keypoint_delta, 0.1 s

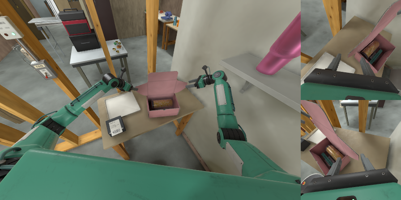R 307 530 611, -65 63 42, 55 1 84, 62. L -130 524 569, 48 71 51, 73 0 -69, 62. Base. Head 7 50. Camera 1590, 0 77 64, 100 0 0

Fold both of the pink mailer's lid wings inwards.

R497503502500500501500500500 L503503503 B500500500
